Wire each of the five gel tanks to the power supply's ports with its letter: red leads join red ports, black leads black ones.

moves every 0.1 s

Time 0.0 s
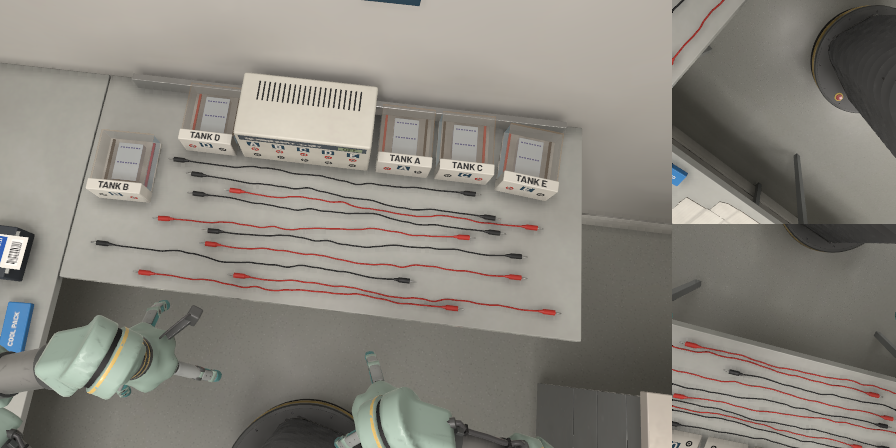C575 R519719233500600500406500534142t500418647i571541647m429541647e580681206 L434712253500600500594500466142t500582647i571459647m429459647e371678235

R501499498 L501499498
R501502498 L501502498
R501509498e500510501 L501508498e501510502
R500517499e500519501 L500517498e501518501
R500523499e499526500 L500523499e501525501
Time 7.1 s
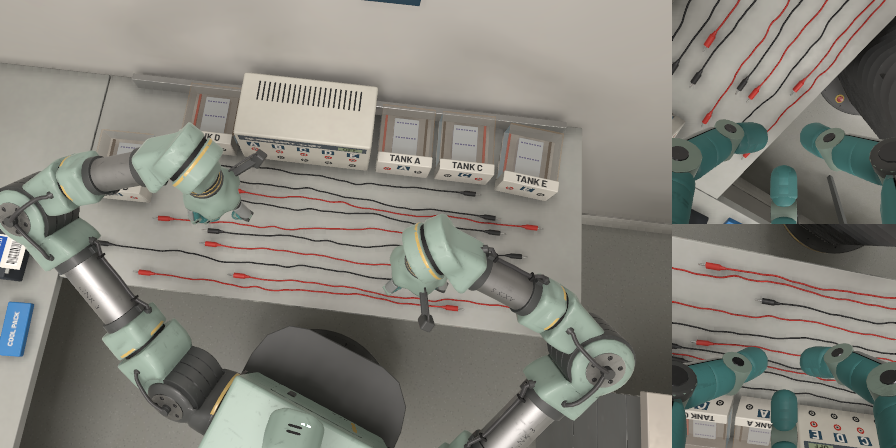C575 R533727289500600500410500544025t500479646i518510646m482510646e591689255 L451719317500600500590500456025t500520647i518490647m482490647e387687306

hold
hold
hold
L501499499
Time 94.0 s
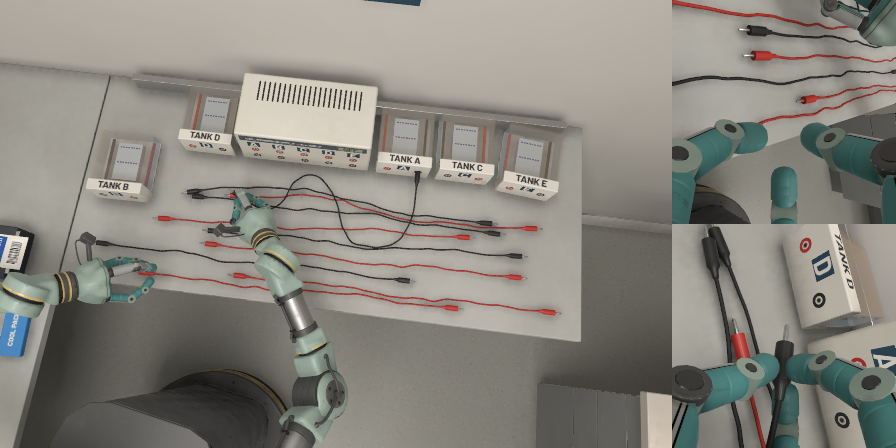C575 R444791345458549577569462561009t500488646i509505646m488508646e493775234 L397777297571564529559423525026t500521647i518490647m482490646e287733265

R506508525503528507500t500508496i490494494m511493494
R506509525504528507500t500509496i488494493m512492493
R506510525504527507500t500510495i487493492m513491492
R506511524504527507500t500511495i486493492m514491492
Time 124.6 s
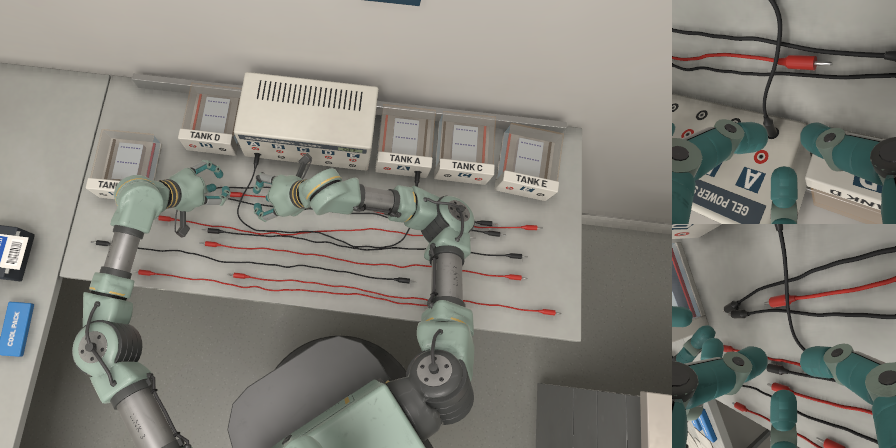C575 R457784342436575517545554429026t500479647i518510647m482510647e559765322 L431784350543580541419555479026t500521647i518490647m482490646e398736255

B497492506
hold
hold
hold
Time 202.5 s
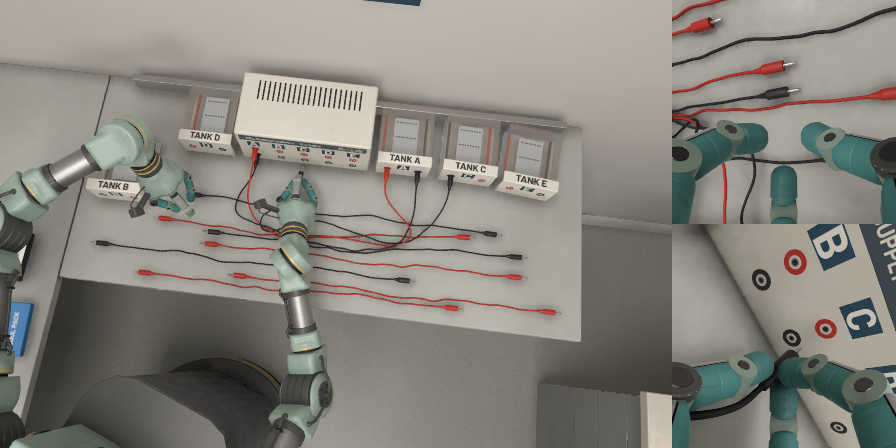C575 R478796357504543590587454518005t500484645i505502644m491505646e484782234 L415778335522594474404517479025t500521647i517490647m482490647e345726307

R501517509
hold
Rt500506497i495497497m508495495
R501499498501501500500
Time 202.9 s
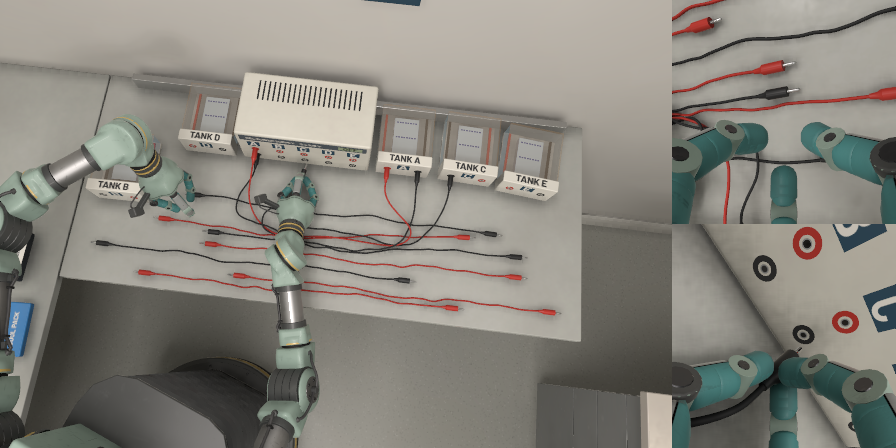C575 R478801359510541591588454511006t500484645i505502644m491505646e478783235 L415778335522594474404517479025t500521647i517490647m482490647e345726307

hold
hold
R500498499
hold
hold
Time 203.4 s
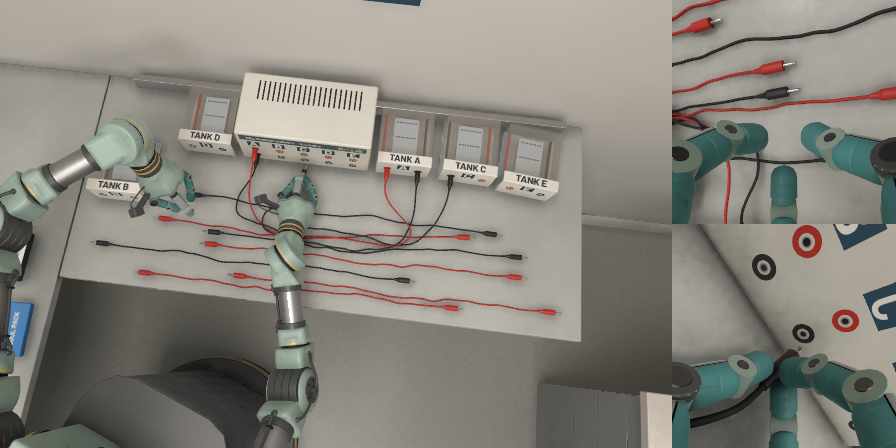C575 R478801359510540591588454510006t500483645i506502644m491505646e478783235 L415778335522594474404517479025t500521647i517490647m482490647e345726307

R501497500500493500500
R502496501500486500500
R505496501500480500500
R506496501501479500500t500507497i494497497m508494495
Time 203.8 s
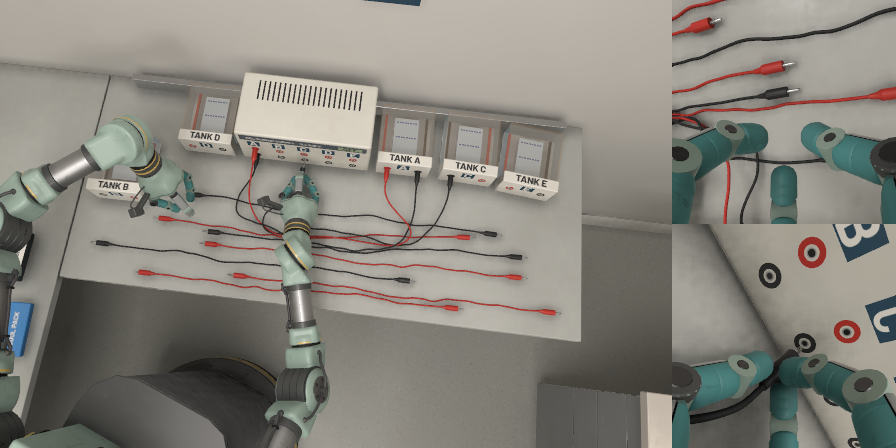C575 R478801360498541591586454522006t500483645i506502644m491505646e484780236 L415778335522594474404517479025t500521647i517490647m482490647e345726307

R507496502501484500500t500509496i493496496m510493494
R506496503i491495495m511492493
R504497504i493496496m510493494
R502497505t500507497i495497497m508494495
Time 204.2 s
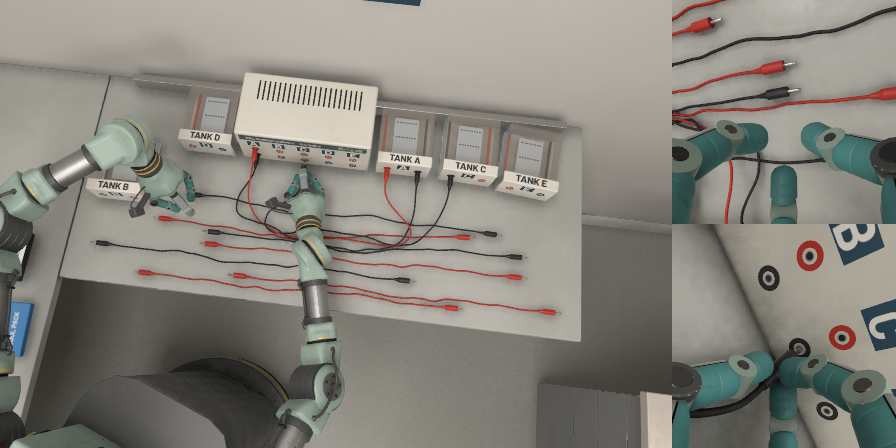C575 R480800362488540591583454531006t500484645i505502645m491505646e491773237 L415778335522594474404517479025t500521647i517490647m482490647e345726307

R501498505
R500497506
R500498506
R499498506t500509496i493497496m510493494
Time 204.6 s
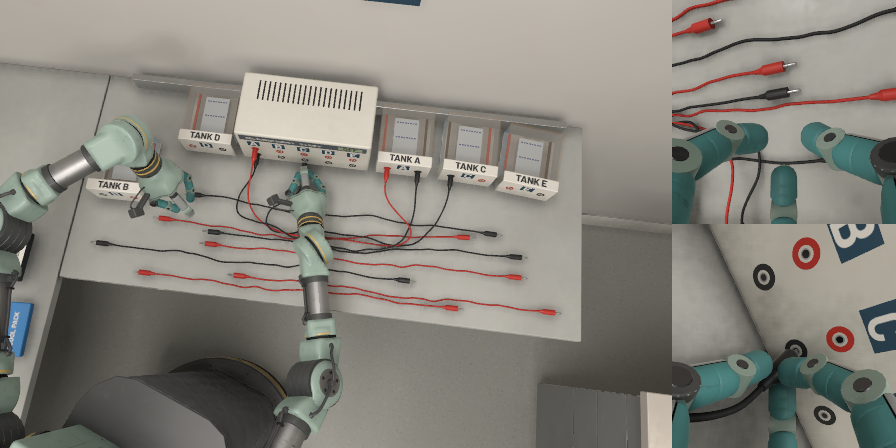C575 R480800363488540591583454531006t500483645i505501644m491504646e490770239 L415777335522594474404517479025t500521647i517490647m482490647e345726307

R499498505t500511495i492496495m512493493
hold
hold
hold
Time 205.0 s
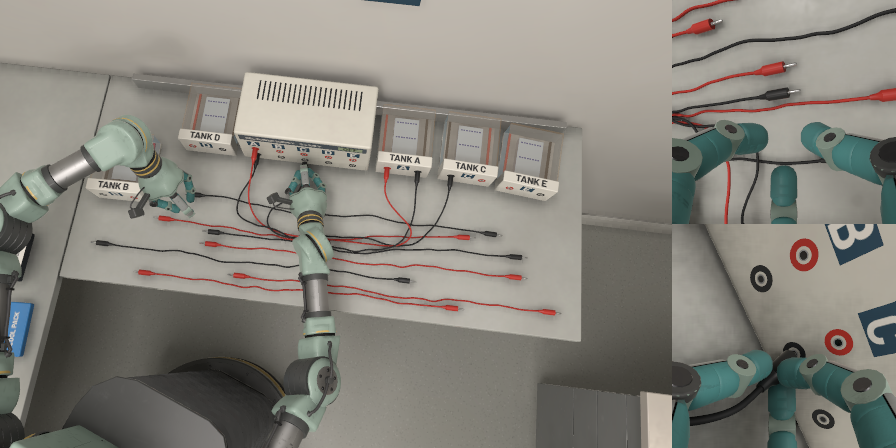C575 R480800364488540591583454532006t500483645i505501644m491504645e489769241 L415777335522594474404517479025t500521647i517490647m482490647e345726307

hold
Rt500509496i494497497m509495495
R499498500t500503499i498499499m503498499
R499498499t500499500i501500500m499500500
R497499498t500499500i502501500m498501500
R495500495500505500500m499501500e496507498
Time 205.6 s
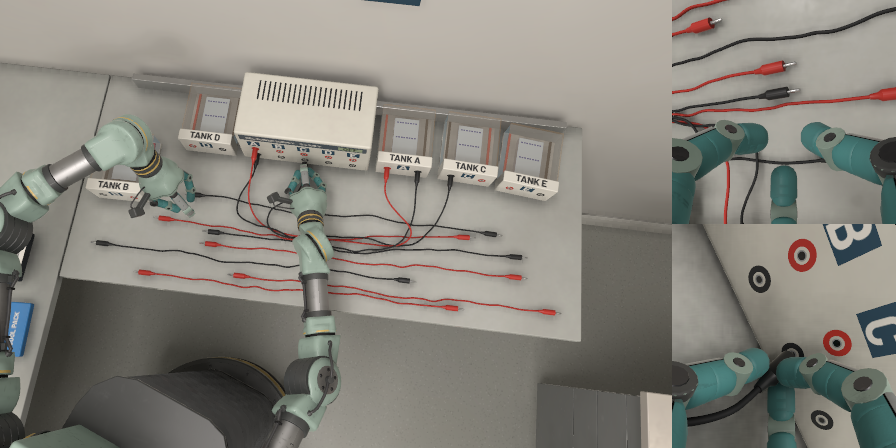C575 R480800365488540591583454531008t500481646i505501644m489504646e489769241 L415778335522594474404517479025t500521647i517490647m482490647e345726307

R492500492499510500500e490517494
R491499489499515500500t500508497i492498496m511495494
R492497487500519500500t500519490i479490485m524487483
R495497488500519500500t500526484i469483472m533480470
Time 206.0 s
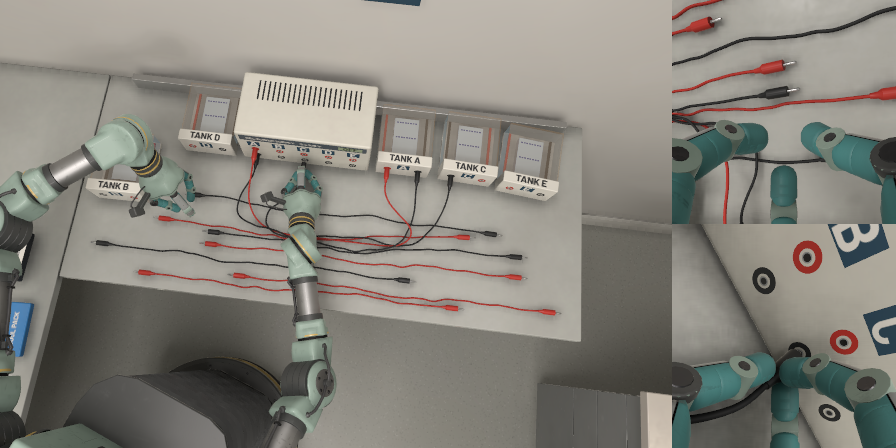C575 R479801363496541591586454524005t500485644i506502644m491506645e485775238 L415778335522594474404517479025t500521647i517490647m482490647e345726307

R497498490m531481471
R498500493500508500500t500517489i473485474
Ri472486474
R501498499t500492506i505505505m495500504
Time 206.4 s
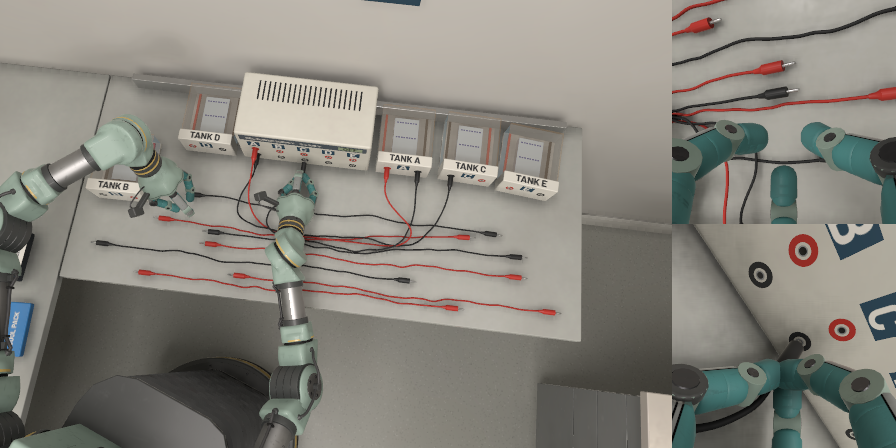C575 R478800361509541591588454512000t500491641i503499642m497505643e480781237 L414777335522594474404517479025t500521647i517490647m482490647e345726307

R501498501t500494505
R500497504t500497504
R500496506t500503501
R500495508t500505500
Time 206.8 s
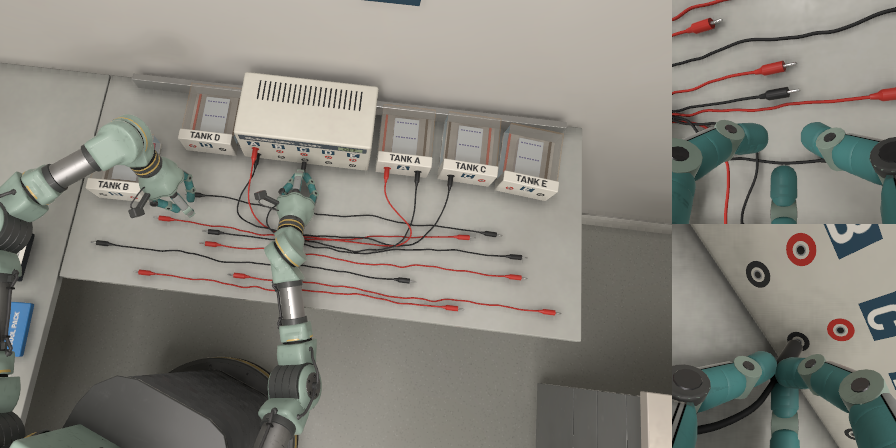C575 R478800361510541591588454511003t500487647i504500644m491505647e479780238 L415777335522594474404517479025t500521647i517490647m482490647e345726307

R500496508t500508496i493498497m512493493
Rt500503500i505504504m501499500
R500497505t500502500i507506505m501500500
R500499499500500500500i510507505
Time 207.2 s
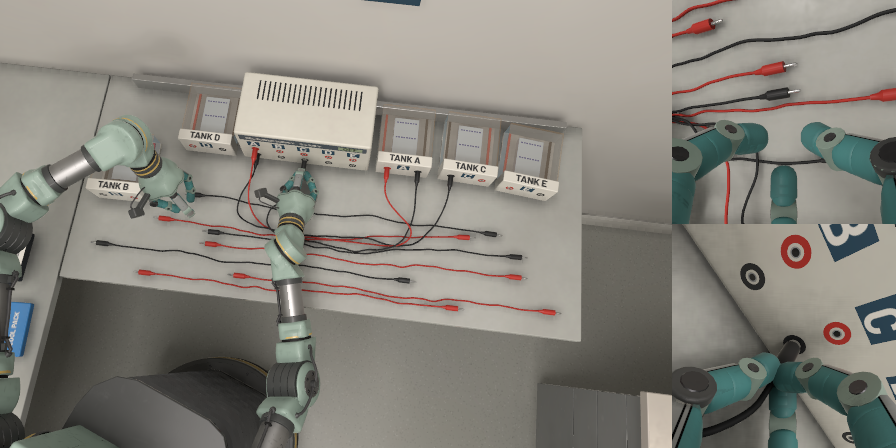C575 R479800363510541591588454511000t500489647i501500643m490505647e479779239 L415777335522594474404517479025t500521647i517490647m482490647e345726307

Rt500503499i511508506
Ri512508506
Rt500502499i513508507
Ri514508507
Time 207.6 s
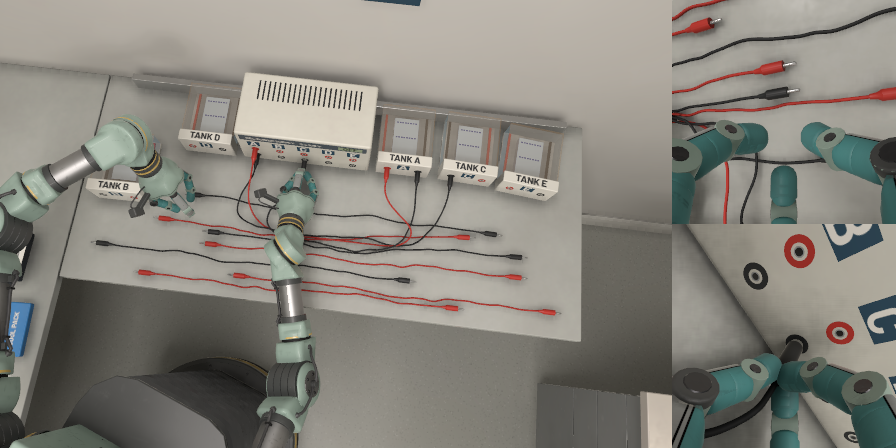C575 R478800362510542590588454511001t500490647i503502643m491506647e479779238 L415778335522594474404517479025t500521647i517490647m482490647e345726307

Rt500494499i521512507m495502499
R501498500501500501500t500491499i524514507m493503498
R501497500502500501500t500493500i526515507m494503499
Rt500497500i526515507m497502500
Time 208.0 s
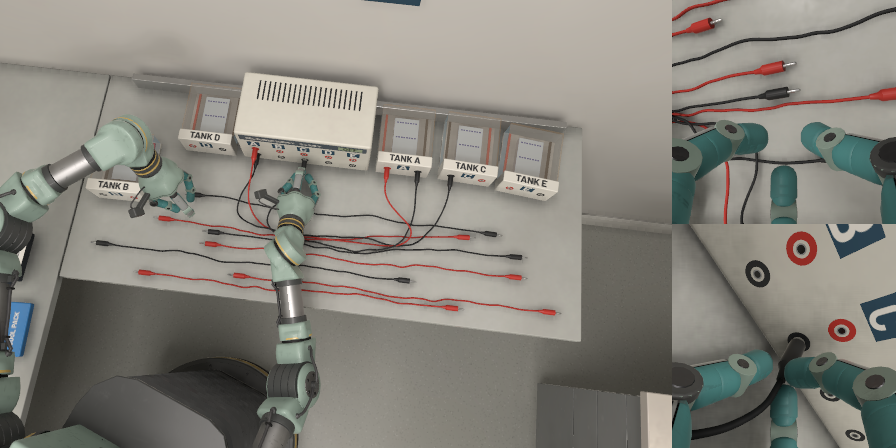C575 R478800362510541591588454511019t500482646i515509646m485508646e479780238 L415777335522594474404517479025t500521647i517490647m482490647e345726307

R500498500i511506503
R500498496i493495498
R500498496i488492497
R501498498i490494497
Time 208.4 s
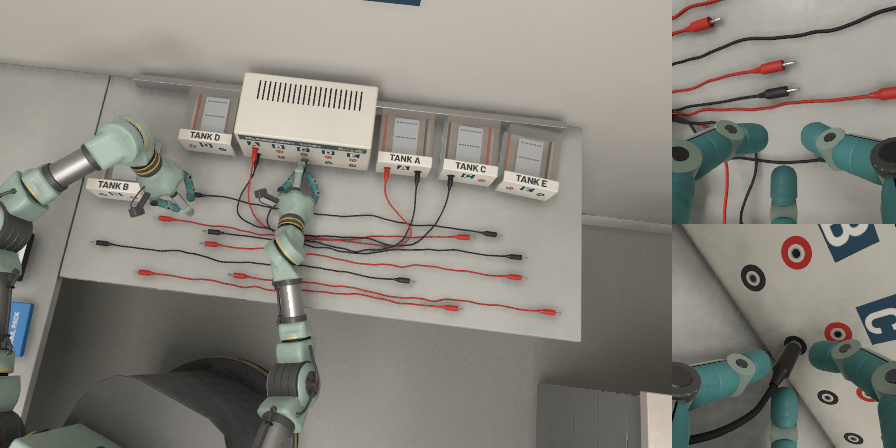C575 R478800362510540591588454511024t500482646i521512648m485509646e479780238 L414778335522594474404517479025t500521647i517490647m482490647e345726307

Rt500504501i492496499m503498501
R500499497i494497499
R499499494t500505500i495497500m504498500
R499499493t500506500i495497500m505497500
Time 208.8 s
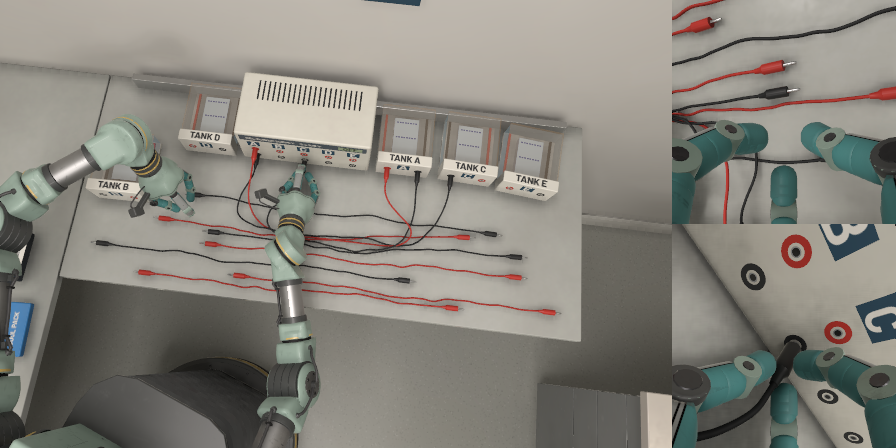C575 R478800362510540591588454511015t500485647i513508647m487508647e479780238 L415778335522594474404517479025t500521647i517490647m482490647e345726307

Ri496497500
Rt500506497i493496496m508496496
R501498499t500501500i498499500m502499500
R501498501m501499500
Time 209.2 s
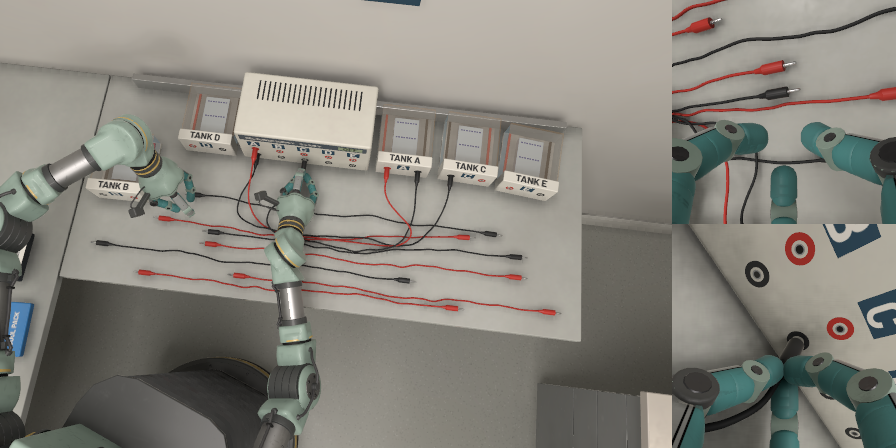C575 R478800361510540591588454510003t500491646i507504645m491505646e479781237 L415778335522594474404517479025t500521647i517490647m482490647e345726307

R500497503t500501500i499500500m502498499
R500496506t500506497i494496496m508495495
R500495508t500507497i493496496m509495495
R500495508t500504498i497498498m505497497
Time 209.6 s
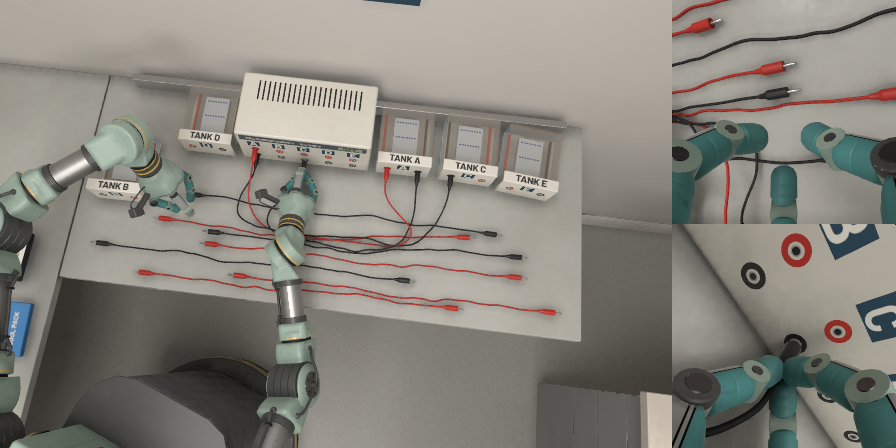C575 R479800362510540591588454510000t500491646i506503645m492504646e478780238 L415777335522594474404517479025t500521647i517490647m482490647e345726307

R500495509m505498498
R500496510
Rt500506498i496498498m508498497
Rt500508496i493496496m510496495
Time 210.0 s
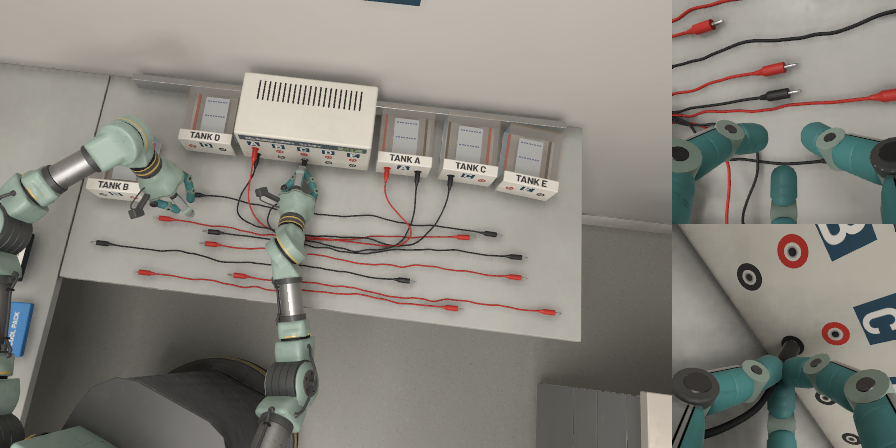C575 R479800363510541591588454511001t500491646i506503645m491503646e478778240 L415777335522594474404517479025t500521647i517490647m482490647e346726307

Rm511496495
hold
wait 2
R500497501m510496495
R500497497501500500500t500501499i500500499m504500498
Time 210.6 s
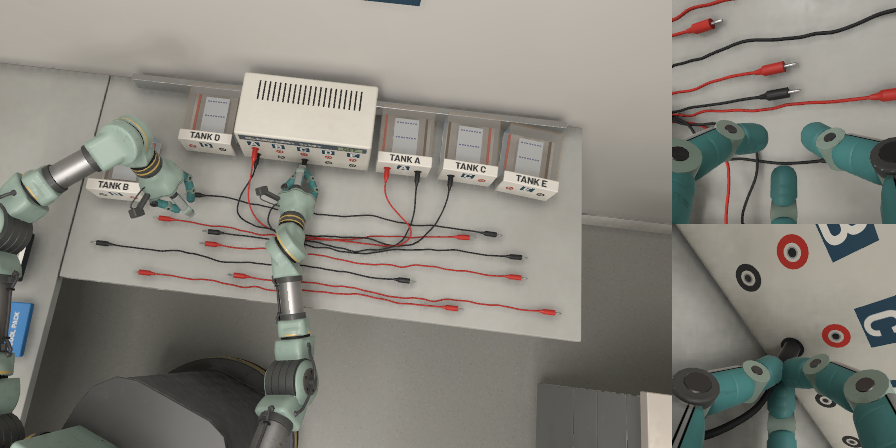C575 R479800364510541591588454511000t500491646i506503645m491503645e478778240 L415777335522594474404517479025t500521647i517490647m482490647e345726307

R500497493t500492500i508505501m495505500
R499494489500499500500t500489501i512507502m491507501 L501499499
R498486485499495499500t500488501m490507501 L506499497
R497476482497491499500t500494500m494504501 L512500496500501500500
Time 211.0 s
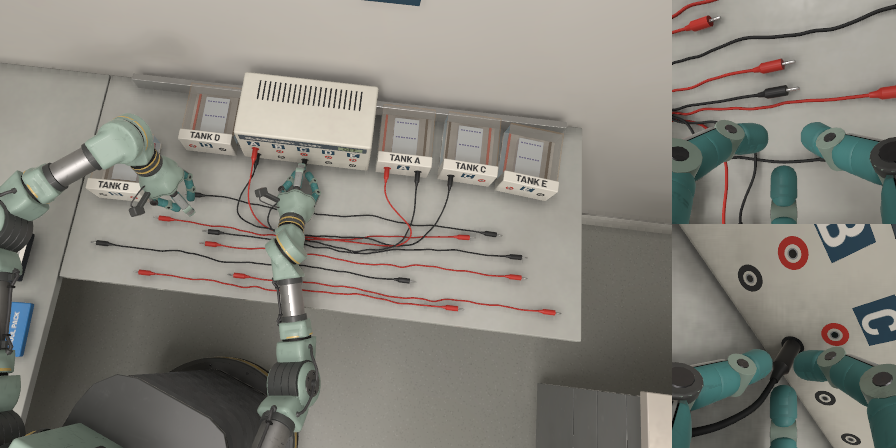C575 R478799362509541591588454512021t500481647i515509646m484509646e479780238 L415778336522594474404517479025t500521647i517490647m482490647e345726307

R495470480496485498500t500498500 L519502495500502500500
R492468479494480497500e543479493 L524504495
R490470478493476496500t500501500 L527505496500502500500
R488471476493474496500 L528505496501502500500
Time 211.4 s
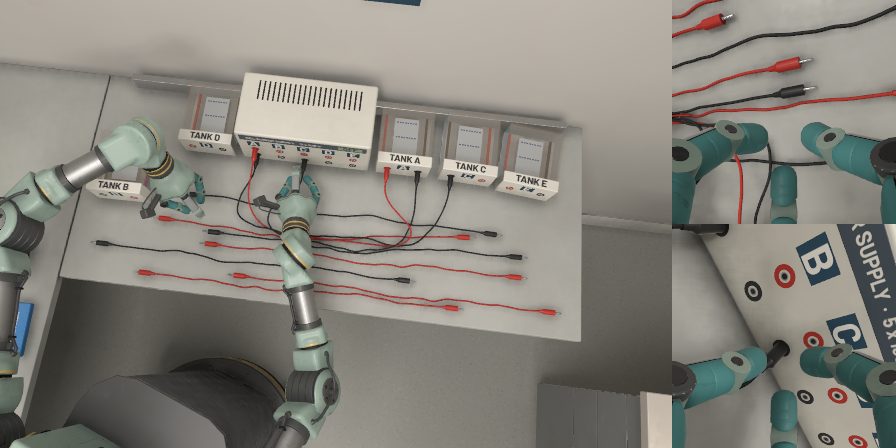C575 R477790356495545589583453528026t500479647i518510647m482510646e491776235 L421779335522594473403517481025t500521647i517490647m482490647e351727308

R487473475493474496500 L529505495501502500500
R486473474493474496500 L529505495501502500500
R486474474493474496500 L529505495500502500500
R486474474493474496500 L529505495500502500500
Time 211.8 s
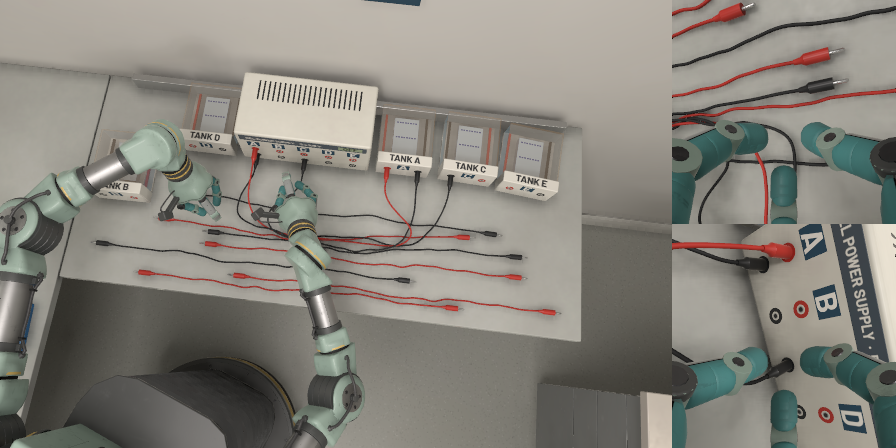C575 R472783349475552581570452552025t500480646i518510647m482510646e502768233 L430781334521594473403517483025t500521647i517490647m482490647e360728308

R485474475493474496500 L528505495500503500500
R485475476493474496500 L527505495
R487477478492474496500 L523504496500502500500
R489481481493475497500 L519503496500502500500
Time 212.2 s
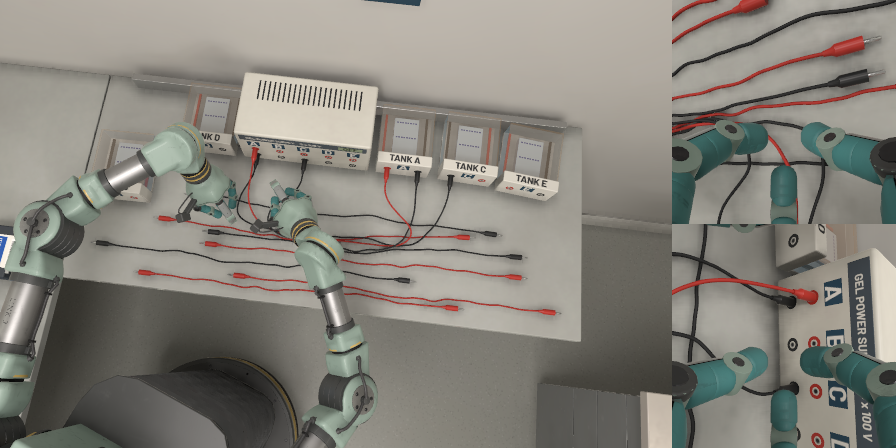C575 R468777343460559570554453570025t500480646i518510647m482510646e506759234 L437783333520594473403517485025t500521647i517490647m482490647e369729307

R492486487495481498500 L512501497
R494491492 L507500497
hold
hold
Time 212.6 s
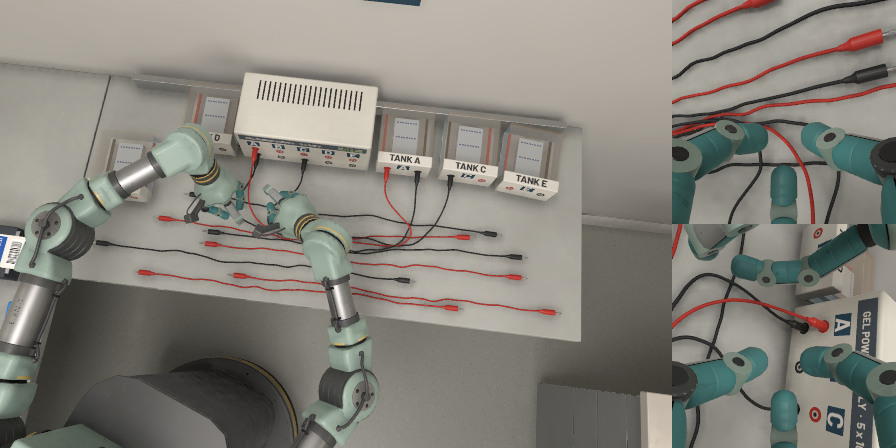C575 R466774339448563558538456581025t500480646i518510647m482510646e506755237 L441784333520594472402517487025t500521647i517490647m482490647e373729306

hold
hold
B500500501
B502498509
B506494525
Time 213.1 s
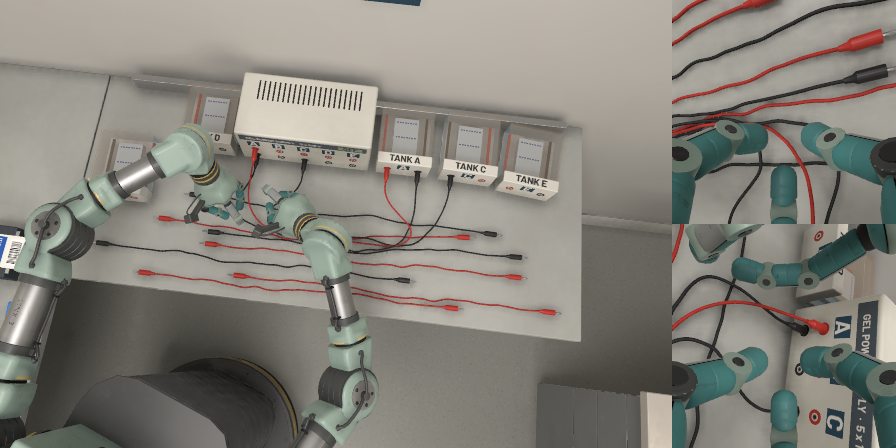C575 R465774339448563558538457582025t500480646i518510647m482510646e506755238 L441784333520594472402517486025t500521647i517490647m482490647e372729306

B512490543
B516487558
B518486567
B519485570
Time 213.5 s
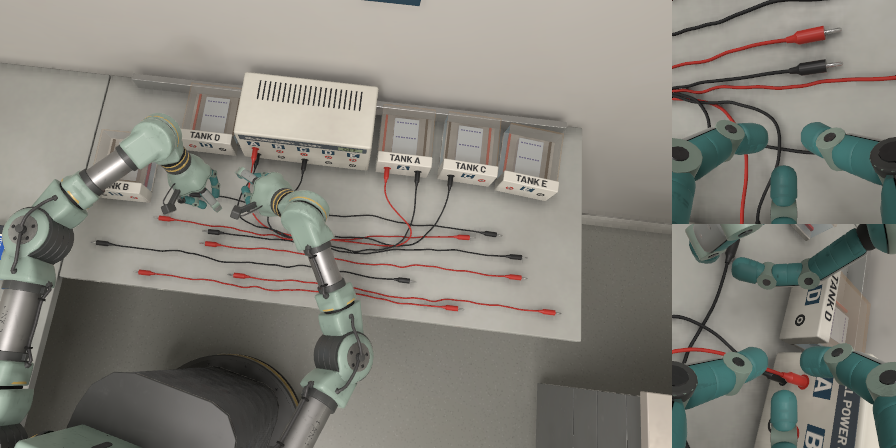C575 R451774349441563550527457586025t500480646i518510647m482510646e503755256 L427784340523594475405517474025t500521647i517490647m482490647e361729304

B519486567
R499497497 B516488559
B512491545
B507494528
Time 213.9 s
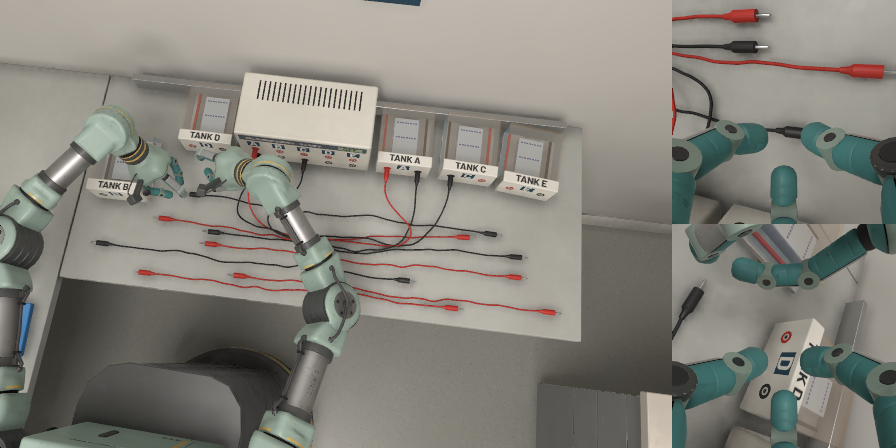C575 R426774360432563538510457590025t500480646i518510647m482510646e497755277 L405784347528594480412517456025t500521647i517490647m482490647e348729300

hold
hold
hold
hold
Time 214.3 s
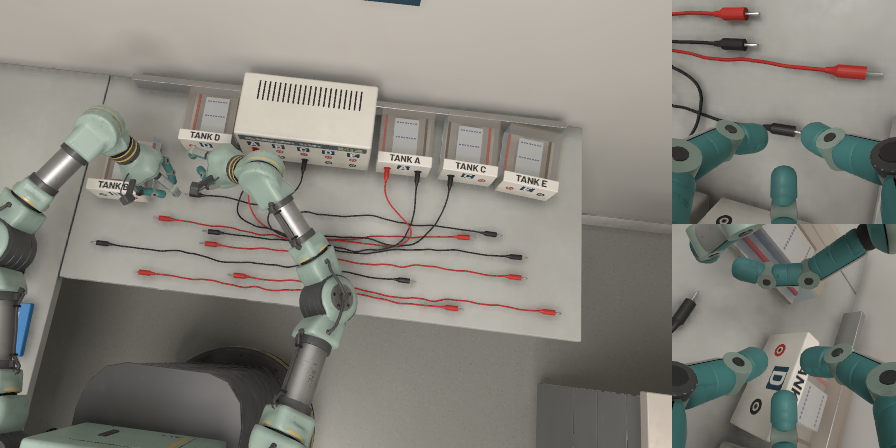C575 R424773360432563537508456590025t500480646i518510647m482510646e496755279 L403783347528594481413517454025t500521647i517490647m482490647e347729299

hold
R499514491498492498500 L499507500
R498528482497485496500 L498515499
R496544474495478494500 L497524499
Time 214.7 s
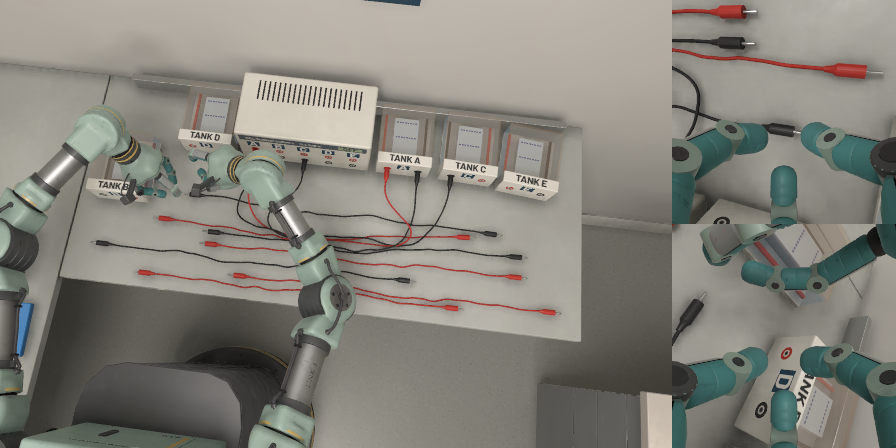C575 R423777359431565532503458591025t500480646i518510647m482510646e496755279 L403785347528594480413517454025t500521647i517490647m482490647e347730299

R495552471495475494500 L497529498
R492554475495476494500 L498530498
R491551480495478495500 L499526498
R492537487496485496500 L500517498
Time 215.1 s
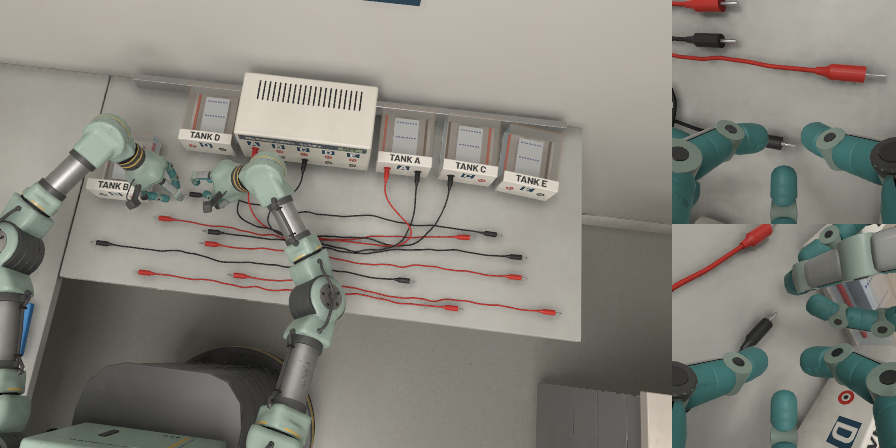C575 R422793351430570511478463590025t500480646i518510647m482510646e490759279 L402794347528594480413517454025t500521647i517490647m482490647e347736299

hold
L500502498
hold
L500499498
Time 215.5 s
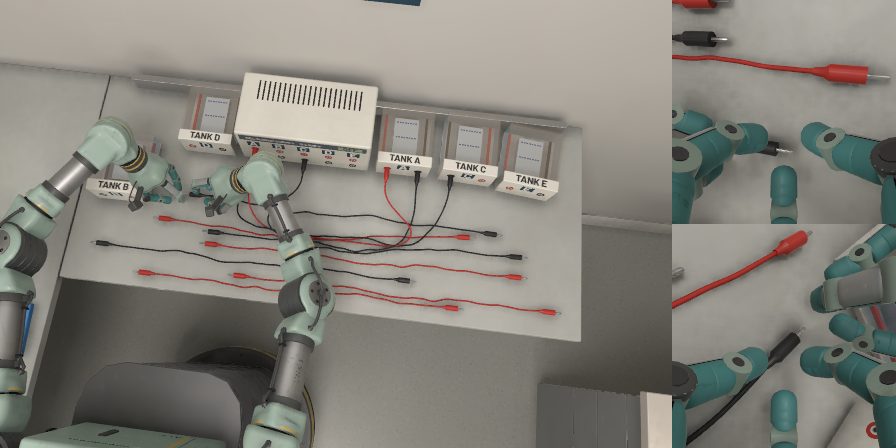C575 R420798349431572505470466589025t500480646i518510647m482510646e486759280 L402796347528594481413517454025t500521647i517490647m482490647e348737298

hold
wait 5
R495503500 L502505498
R490509501501501500500 L503511498501502500500
R486512501501502500500 L504516498
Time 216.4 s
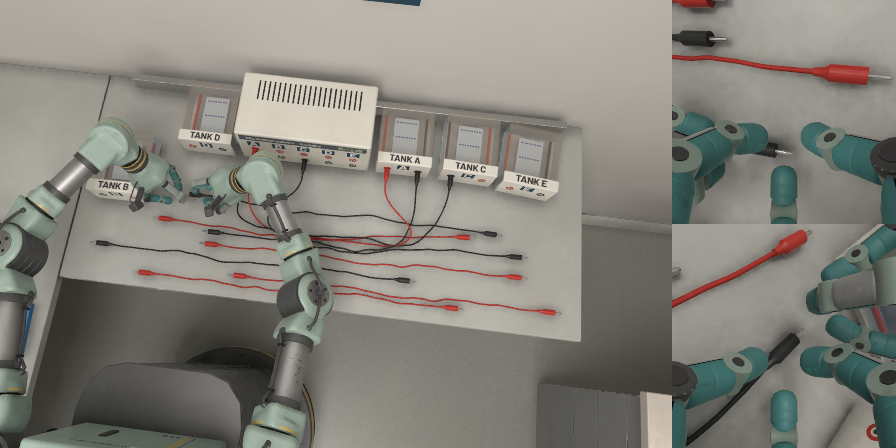C575 R420799350431572505470465589025t500480646i518510647m482510646e484760280 L402797347528594481413517454025t500521647i517490647m482490647e348738298

R487513501 L503517498501503500500
R488510500 L503515498
R491508500 L502512497
R492507499 L501509498500501500500
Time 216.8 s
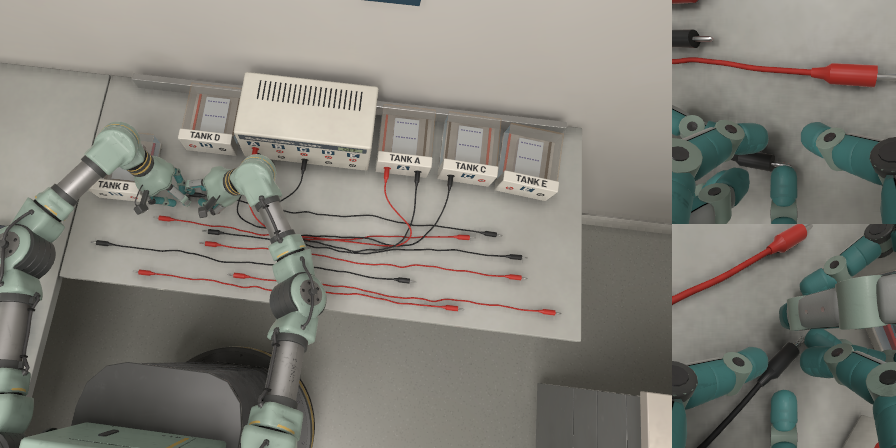C575 R416803351431572506472465589025t500480646i518510647m482510646e481761280 L403803347528594480411517457025t500521647i517490647m482490647e350741298

R494505499t500504500i496498500m503498500 L500507498
R495504498m504498500
R498503498t500505500i496498500m504498500
R500502498t500505500i495497500m504498500
